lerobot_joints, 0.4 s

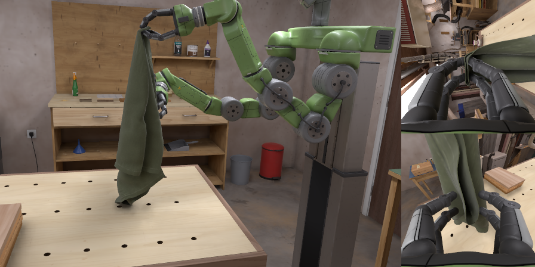R joints 3 11 64 45 90 -100 71, 671 -18 1217, 41 83 -38, 88 -46 -7, 39, tips 18 -28 146, 18 27 147, -18 27 147, -18 -28 146. L joints -9 21 94 36 32 -91 24, 688 78 1501, 94 -24 -26, -25 6 -97, 0, tips 20 4 147, 18 -10 147, -18 -8 147, -18 8 148. Torso joints 782. Base. Camera 832 1226 1478, -27 -93 -25, -96 27 5
{"right_j1.pos": 3.5, "right_j2.pos": 10.8, "right_j3.pos": 64.1, "right_j4.pos": 44.9, "right_j5.pos": 90.2, "right_j6.pos": -99.8, "right_j7.pos": 70.9, "right_grip.pos": 31, "right_thumb_x.pos": 18.1, "right_thumb_y.pos": -27.7, "right_thumb_z.pos": 146.3, "right_index_x.pos": 18.4, "right_index_y.pos": 27.1, "right_index_z.pos": 146.7, "right_middle_x.pos": -18.4, "right_middle_y.pos": 27.1, "right_middle_z.pos": 146.6, "right_ring_x.pos": -18.4, "right_ring_y.pos": -27.8, "right_ring_z.pos": 146.3, "left_j1.pos": -9.1, "left_j2.pos": 21.1, "left_j3.pos": 94.5, "left_j4.pos": 36.2, "left_j5.pos": 32.4, "left_j6.pos": -91.4, "left_j7.pos": 24.4, "left_grip.pos": 0, "left_thumb_x.pos": 19.7, "left_thumb_y.pos": 4.1, "left_thumb_z.pos": 147.3, "left_index_x.pos": 18.4, "left_index_y.pos": -10.0, "left_index_z.pos": 147.5, "left_middle_x.pos": -18.4, "left_middle_y.pos": -7.7, "left_middle_z.pos": 147.4, "left_ring_x.pos": -18.4, "left_ring_y.pos": 8.0, "left_ring_z.pos": 147.7, "t1.pos": 781.6, "forward.pos": 0.0, "left.pos": 0.0, "turn_left.pos": 0.0}

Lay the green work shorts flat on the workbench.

{"right_j1.pos": 3.5, "right_j2.pos": 10.7, "right_j3.pos": 64.1, "right_j4.pos": 45.0, "right_j5.pos": 90.2, "right_j6.pos": -99.9, "right_j7.pos": 70.9, "right_grip.pos": 20, "right_thumb_x.pos": 18.1, "right_thumb_y.pos": -21.2, "right_thumb_z.pos": 146.2, "right_index_x.pos": 18.4, "right_index_y.pos": 19.2, "right_index_z.pos": 146.7, "right_middle_x.pos": -18.4, "right_middle_y.pos": 19.2, "right_middle_z.pos": 146.6, "right_ring_x.pos": -18.4, "right_ring_y.pos": -21.4, "right_ring_z.pos": 146.3, "left_j1.pos": -9.1, "left_j2.pos": 21.0, "left_j3.pos": 94.5, "left_j4.pos": 36.2, "left_j5.pos": 32.4, "left_j6.pos": -91.3, "left_j7.pos": 24.4, "left_grip.pos": 0, "left_thumb_x.pos": 18.4, "left_thumb_y.pos": -31.6, "left_thumb_z.pos": 120.4, "left_index_x.pos": 18.4, "left_index_y.pos": 37.0, "left_index_z.pos": 108.5, "left_middle_x.pos": -18.4, "left_middle_y.pos": 38.9, "left_middle_z.pos": 107.7, "left_ring_x.pos": -18.4, "left_ring_y.pos": -39.9, "left_ring_z.pos": 107.7, "t1.pos": 781.7, "forward.pos": 0.1, "left.pos": 0.0, "turn_left.pos": 0.0}
